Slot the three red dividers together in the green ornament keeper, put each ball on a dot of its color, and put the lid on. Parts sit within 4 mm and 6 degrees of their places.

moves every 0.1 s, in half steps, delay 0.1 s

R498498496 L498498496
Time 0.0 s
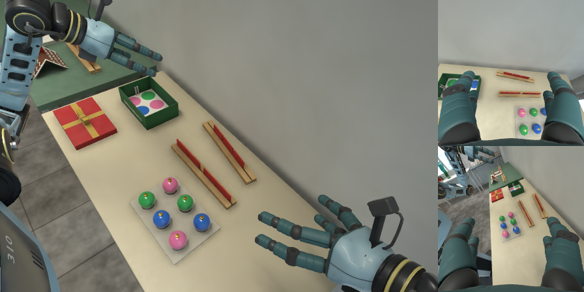C549 R539598300448545572585529543112t519434631i519566631m481566631r481434631e530615209 L461590396570558541561481423112t519566631i519434631m481434631r481566631e381622371

B503503503
B511512512
R499500503 B522523524
B531533534
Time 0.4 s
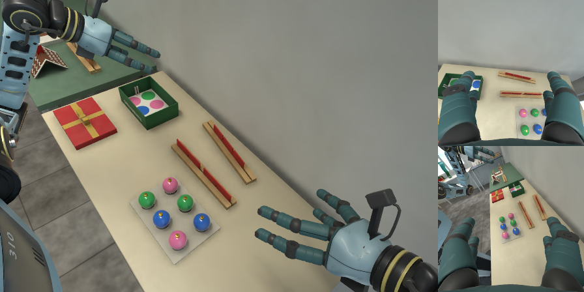C549 R539597305446545571584529545112t519434631i519566631m481566631r481434631e531615213 L459589398569558543563482424112t519566631i519434631m481434631r481566631e381622373

L500508518 B536540540
B538542542
R496498497 B537540540
B531534535
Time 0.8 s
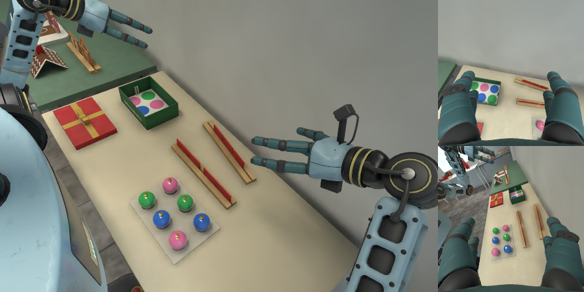C549 R538598344438546564578530555112t519434631i519566631m481566631r481434631e540615247 L448591427563559550571481432112t519566631i519434631m481434631r481566631e373622389

B523525526
B513514514
hold
hold
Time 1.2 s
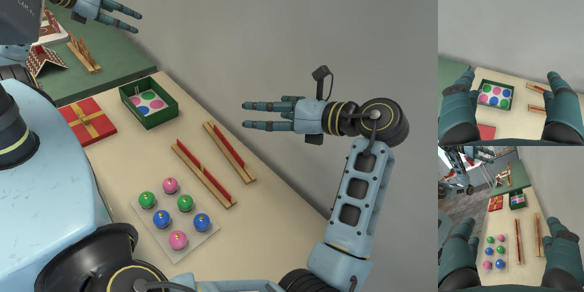C549 R535598363434546560575530560112t519434631i519566631m481566631r481434631e545615271 L439591441560559554575481437112t519566631i519434631m481434631r481566631e367622399

hold
hold
hold
hold
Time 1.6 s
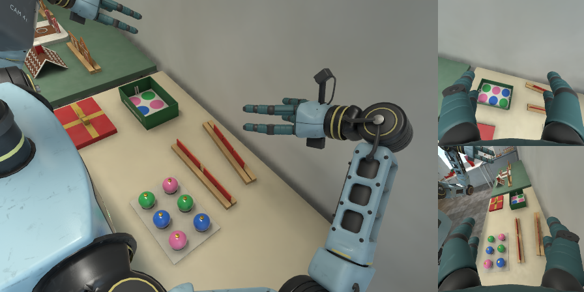C549 R535598361434545560575529560112t519434631i519566631m481566631r481434631e545615271 L440590439560558554575481437112t519566631i519434631m481434631r481566631e367622399

hold
hold
hold
hold
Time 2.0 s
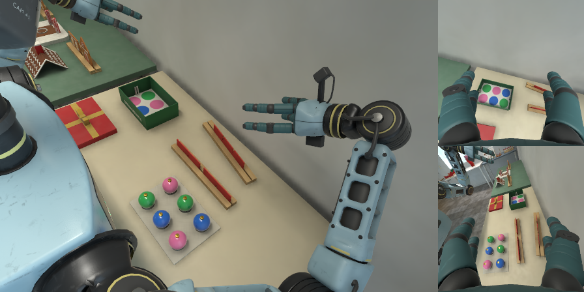C549 R535598362434546560575529560112t519434631i519566631m481566631r481434631e545615271 L440590439560558554575481437112t519566631i519434631m481434631r481566631e367622399

hold
hold
Le520512508
L498498496e544526516
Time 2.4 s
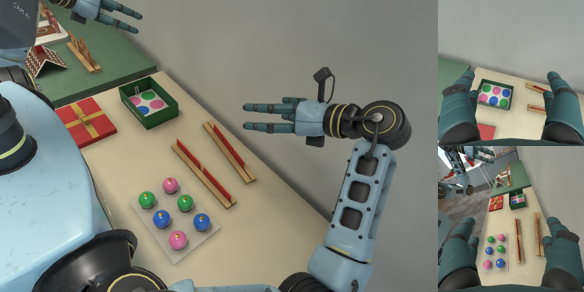C549 R535598362434546560575529560112t519434631i519566631m481566631r481434631e545615271 L440590440560559554575481437112t519566631i519434631m481434631r481566631e367622399

Le563536522
Le572536524
Le579534523
Le581530520
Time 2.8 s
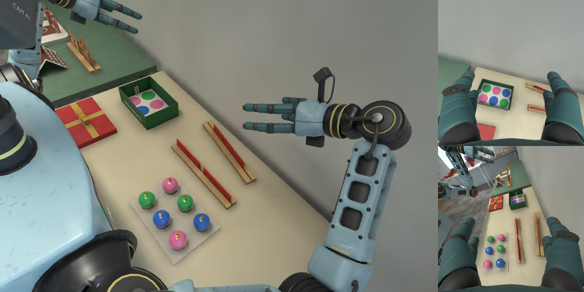C549 R535598362434546560575529560112t519434631i519566631m481566631r481434631e545615271 L440590440560558554575481437112t519566631i519434631m481434631r481566631e375627402

R505498493500502500500 L503498505498496501500t500488500i500512500m500512500r500488500
R518498487500506500500 L508498521495490503500
R535500476500510500500 L517500538491482504500t500489500i500511500m500511500r500489500e468458516
R548500467500514500500 L527500554489474505500t500489499i500510499m500510499r500490499e443430520
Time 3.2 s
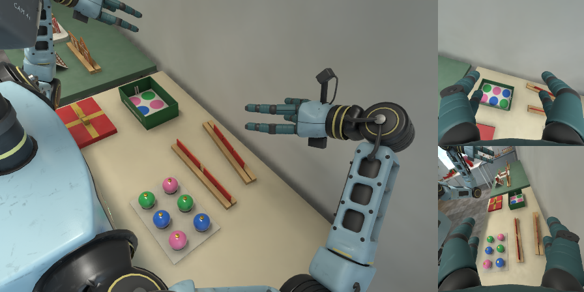C549 R537598361435546561576529558112t519434631i519566631m481566631r481434631e545615270 L441590442558560555577481440096t519555631i519444632m481444632r481556632e385630405

R561500456500518500500 L545504563486468507500t500489500i500511500m500511500r500489500e430396526
R569498450500522500500 L566510565483464506500t500489500i500511500m500511500r500489500e444368535
R566500449500522500500 L575514556483466506500t500488500i500512500m500512500r500488500e459352534
R553500458500518500500 L564518539487470504500t500488500i500511500m500511500r500489500e479372526
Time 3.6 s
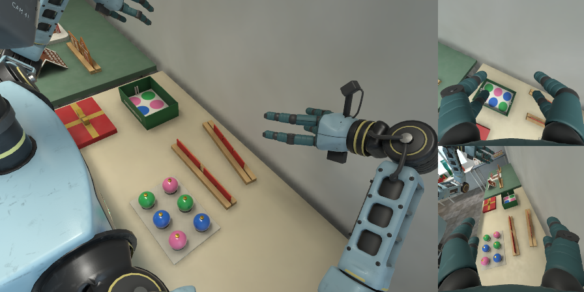C549 R548598354443545568582529549112t519434631i519566631m481566631r481434631e545615263 L449592453545568558588480457072t519543631i519455631m481455631r481545631e376614410

R539500467500512500500 L551518526490476503500t500488500i500511500m500511500r500489500e512424523
R529498472500510500500 L545518518491480500500t500488500i500512500m500512500r500488500e555484529
R527498473500510500500 L552516514491482500500t500488500i500512500m500512500r500488500e587520535
R530498471500510500500 L575526507490478503500t500488500i500512500m500512500r500488500
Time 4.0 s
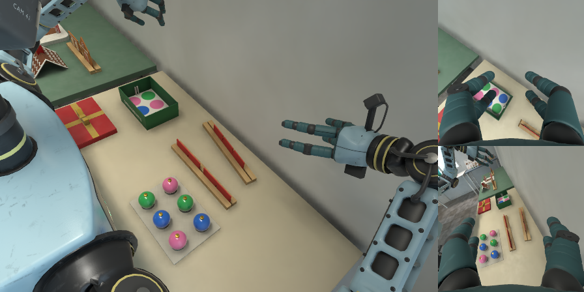C549 R555598348448545573585530543112t519434631i519566631m481566631r481434631e545615257 L459595458534573559594479472044t519528631i519468631m481468631r481532631e377599415

R537500466500512500500 L601538496487472504500t500492500i500513500m500513500r500487500e640524535
R534500465500512500500 L619548479486470507500t500495500i500511500m500511500r500489500e639506527
R528500470500510500500 L623554465486470507500t500496500i500506500m500506500r500494500e627486517
R514498479 L617558453487470506500t500497499i500503499m500503499r500497499e614474508
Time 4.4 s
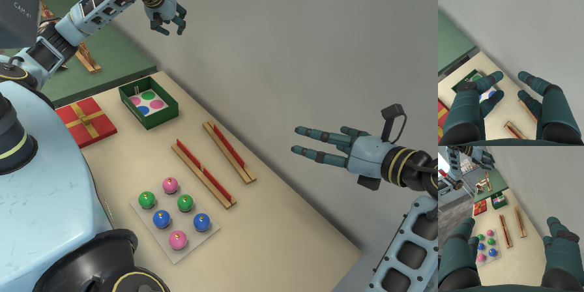C549 R561598343453545576588530536112t519434631i519566631m481566631r481434631e545614252 L476602457522579557598481489021t519518631i519481631m481481631r481519631e398603420

L610562443488470504500t500493498i500509497m500509497r500491497e606470501
L602564436488472504500t500499500i500501500m500501500r500499500e602468494
L597568429487474504500e598470487
L590568421487474504500t500503501e599468479
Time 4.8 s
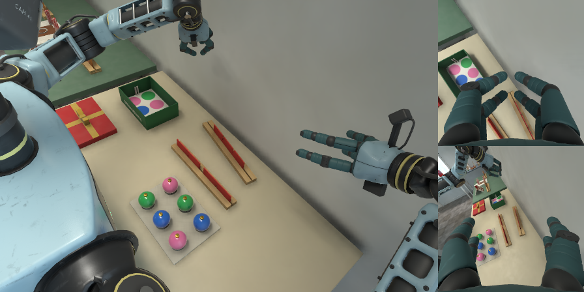C549 R563598341455545577589530535112t519434631i519566631m481566631r481434631e545614251 L492612448510583554599484505011t519513630i519487630m481487630r481513630e417598421

L585568415487474504500e592466474
L580568409488476504500e591468468
L574568407486476503500e592472461
L568568403486476503500e590490453
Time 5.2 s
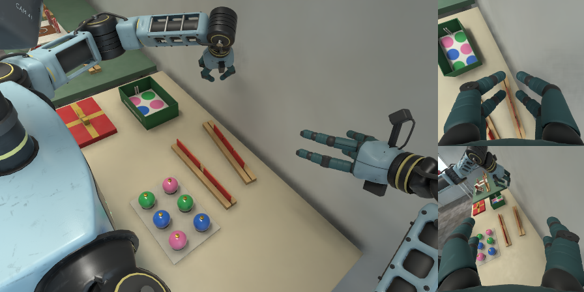C549 R563598341454545577589530535112t519434631i519566631m481566631r481434631e545614251 L509625432498588548597490523016t519516631i519484631m481484631r481516631e433592416

L564568401486474503500e593494445
R497500499 L558572402487476504500e589508437
L553576404488476504500
L542588414488478504500
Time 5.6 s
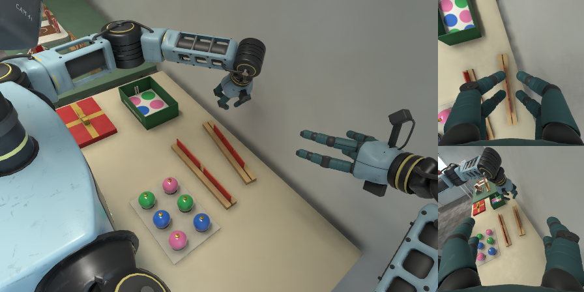C549 R563598341454545577589530535112t519434631i519566631m481566631r481434631e545614251 L520638415488591540592495538016t519516631i519484631m481484631r481516631e449591407

L530598427489480501500
L515598450490484503500
L506590472494488501500
L498572492
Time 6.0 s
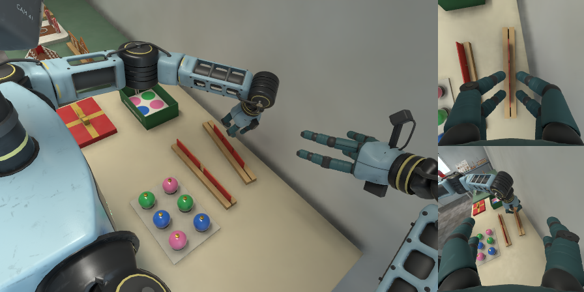C549 R563598341454545577589530535112t519434631i519566631m481566631r481434631e545614251 L526654403482593533587500549016t519516631i519484631m481484631r481516631e459598397

L492554502
L492532506499500498500
L493514504
hold
